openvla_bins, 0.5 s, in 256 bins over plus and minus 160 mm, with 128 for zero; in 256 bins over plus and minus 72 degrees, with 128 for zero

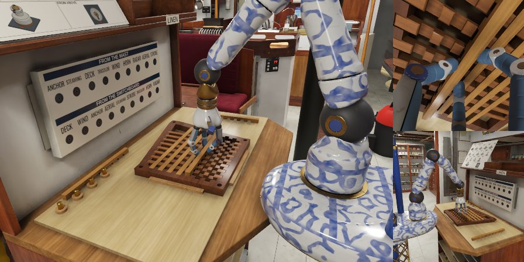R 32 57 884, 1 88 47, -91 -19 36, 35, tips 0 -9 146, 30 17 146, -29 18 146. Base. Camera 487, -2 -90 -43

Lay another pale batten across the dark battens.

126 136 132 125 127 129 37 128 128 128 128 128 128 128 128 128 128 128 128
